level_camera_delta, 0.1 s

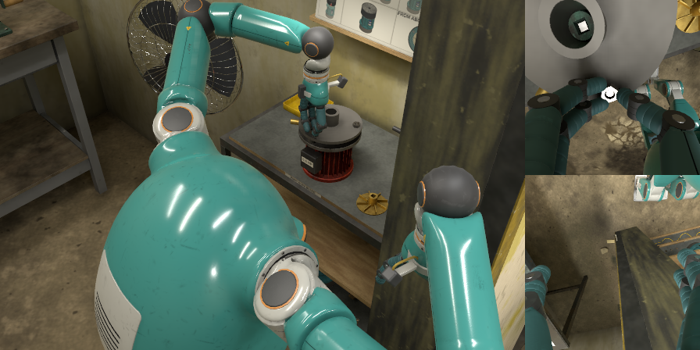R 218 723 508, 0 100 0, -53 0 85, 126, tips 0 -75 146, 12 74 147, -12 74 147. L 102 846 1124, -1 100 0, 35 0 -94, 8, tips 0 13 145, 12 -14 146, -12 -11 147. Base. Camera 1024, -2 66 75, 100 3 0

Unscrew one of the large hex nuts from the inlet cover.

R500500500 L502500501501444500492t500493497i500504498m500505498 B500500500
